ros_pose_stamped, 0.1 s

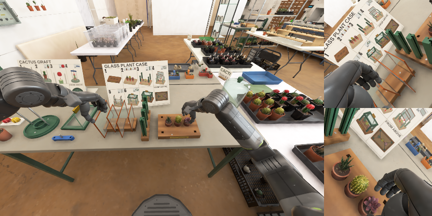R 501 -148 84, 0 0 -100, 93 35 0, 47, tips 15 16 124, 21 78 126, 4 78 126, -12 78 122, -28 80 109. L 419 263 202, 0 0 -100, -94 33 0, 48, tips 15 -15 124, 21 -78 126, 4 -78 126, -12 -78 122, -28 -81 109. Base. Head -1 40. Camera 109 0 537, 72 -1 -69, -1 -100 0
right_pose: {position: {x: 0.5010, y: -0.1480, z: 0.0844}, orientation: {x: -0.568, y: -0.823, z: 0.001, w: 0.001}}
right_gripper: {position: 0.0473}
right_thumb: {thumb_x: 0.0151, thumb_y: 0.0156, thumb_z: 0.1244}
right_index: {index_x: 0.0214, index_y: 0.0776, index_z: 0.1258}
right_middle: {middle_x: 0.0036, middle_y: 0.0781, middle_z: 0.1258}
right_ring: {ring_x: -0.0124, ring_y: 0.0781, ring_z: 0.1218}
right_little: {little_x: -0.0280, little_y: 0.0802, little_z: 0.1094}
left_pose: {position: {x: 0.4189, y: 0.2628, z: 0.2018}, orientation: {x: -0.578, y: 0.816, z: 0.001, w: 0.001}}
left_gripper: {position: 0.0478}
left_thumb: {thumb_x: 0.0150, thumb_y: -0.0152, thumb_z: 0.1244}
left_index: {index_x: 0.0212, index_y: -0.0775, index_z: 0.1258}
left_middle: {middle_x: 0.0036, middle_y: -0.0784, middle_z: 0.1256}
left_ring: {ring_x: -0.0124, ring_y: -0.0782, ring_z: 0.1219}
left_little: {little_x: -0.0278, little_y: -0.0806, little_z: 0.1095}
base: {forward: 0.0000, left: 0.0000, turn_left: 0.000}
head: {pan: -0.012, tilt: 0.700}

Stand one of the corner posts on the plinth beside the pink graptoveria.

right_pose: {position: {x: 0.5007, y: -0.1482, z: 0.0935}, orientation: {x: -0.568, y: -0.823, z: 0.002, w: 0.002}}
right_gripper: {position: 0.0475}
right_thumb: {thumb_x: 0.0151, thumb_y: 0.0158, thumb_z: 0.1245}
right_index: {index_x: 0.0214, index_y: 0.0778, index_z: 0.1258}
right_middle: {middle_x: 0.0036, middle_y: 0.0787, middle_z: 0.1257}
right_ring: {ring_x: -0.0124, ring_y: 0.0775, ring_z: 0.1217}
right_little: {little_x: -0.0279, little_y: 0.0804, little_z: 0.1094}
left_pose: {position: {x: 0.4189, y: 0.2628, z: 0.2017}, orientation: {x: -0.578, y: 0.816, z: 0.001, w: 0.000}}
left_thumb: {thumb_x: 0.0151, thumb_y: -0.0148, thumb_z: 0.1245}
left_index: {index_x: 0.0213, index_y: -0.0774, index_z: 0.1258}
left_ring: {ring_x: -0.0124, ring_y: -0.0783, ring_z: 0.1219}
left_little: {little_x: -0.0278, little_y: -0.0808, little_z: 0.1095}
head: {pan: -0.013, tilt: 0.700}
